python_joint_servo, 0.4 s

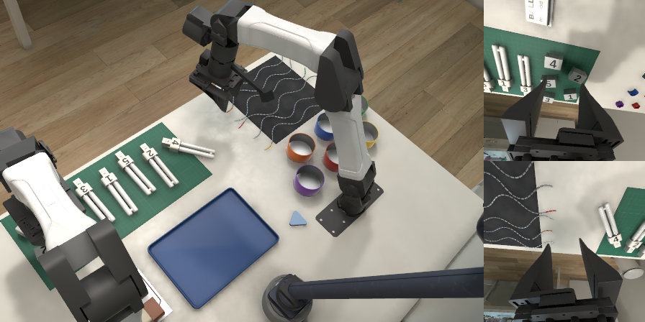R joints 15 29 70 76 92 -3, 427 -212 108, 9 -1 -100, -30 95 -3, 52. L joints 5 15 92 67 91 4, 381 273 97, 10 1 -100, 1 100 1, 60. Camera -43 332 965, 32 -44 -84, -68 -73 12
right.servo_j([0.253, 0.507, 1.227, 1.322, 1.598, -0.050])
right.gripper.move(0.052)
left.servo_j([0.081, 0.270, 1.599, 1.177, 1.584, 0.072])
left.gripper.move(0.060)

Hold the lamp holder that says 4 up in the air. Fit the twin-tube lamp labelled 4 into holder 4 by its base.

right.servo_j([0.461, 0.585, 1.193, 1.182, 1.593, -0.100])
left.servo_j([0.130, 0.157, 1.810, 0.996, 1.601, 0.109])
